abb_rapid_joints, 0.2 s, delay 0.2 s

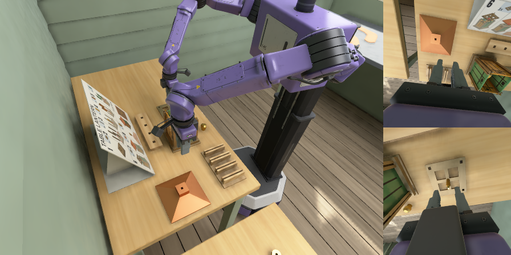R joints 104 31 45 92 87 61 -154, 518 -186 98, 0 0 -100, 16 -99 0, 38. L joints 123 27 32 82 -31 -70 -124, 579 244 222, 0 0 -100, 14 -99 0, 24. Torso joints 825. Base. Camera 708 697 806, -23 -66 -72, -95 31 2
T_ROB_R: MoveAbsJ [104.3,31.1,44.6,92.0,87.4,61.3,-154.4], vmax, fine, tool0;
T_ROB_R: g_MoveTo 38.0;
T_ROB_L: MoveAbsJ [122.9,27.4,32.5,82.3,-30.8,-70.1,-124.3], vmax, fine, tool0;
T_ROB_L: g_MoveTo 24.0;
Set_torso [824.8];
Set_base [0.0,0.0,0.0];

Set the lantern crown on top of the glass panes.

T_ROB_R: MoveAbsJ [98.4,29.3,44.4,87.1,86.8,57.7,-154.6], vmax, fine, tool0;
Set_base [-0.2,0.0,0.0];
